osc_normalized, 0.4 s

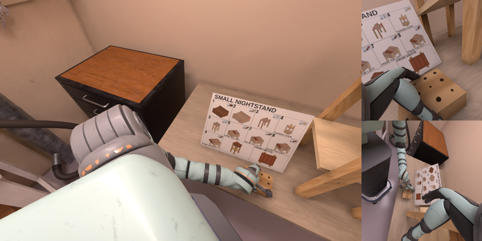R 431 -132 1215, -4 -35 -94, 14 93 -35, 81, tips 13 -10 104, 18 89 104, 3 89 105. L 436 61 760, 21 -36 -91, -87 -50 0, 81, tips 14 13 102, 18 -89 104, 3 -85 105. Base. Head 56 49. Camera 64 64 1442, 32 55 -77, 83 -55 -5

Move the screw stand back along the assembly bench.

[0.000, 0.001, 0.000, 0.000, 0.000, 0.000, -1.00, 0.000, 0.000, 0.000, 0.000, 0.000, 0.000, 0.000, 0.000, 0.000, -0.001, -0.002, 0.215, 0.000, 0.000, 0.000, -0.76, -0.009, 0.009, -0.005, 0.000, 0.000, 0.000, 0.004, 0.016, -0.003, 0.000, 0.000, 0.000, 0.000, 0.000]
